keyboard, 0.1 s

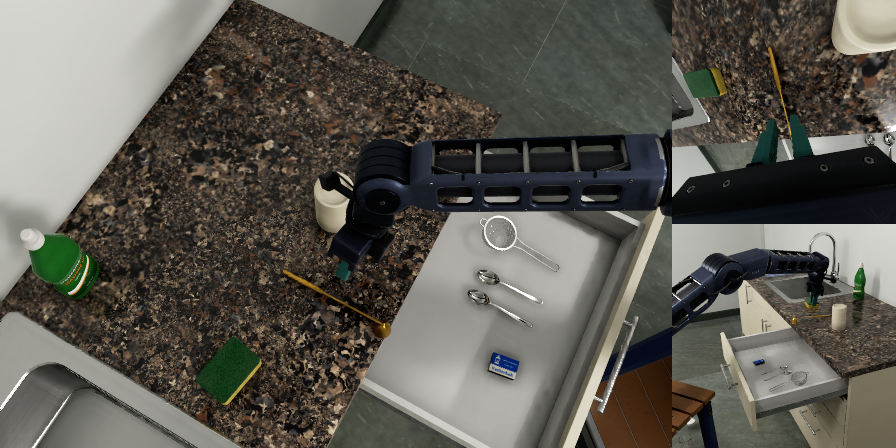R 15 977 325, -21 95 -25, 54 33 78, 18. Camera 1234, 0 93 38, 100 0 0

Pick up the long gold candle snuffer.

> a8 f13 w1 j1
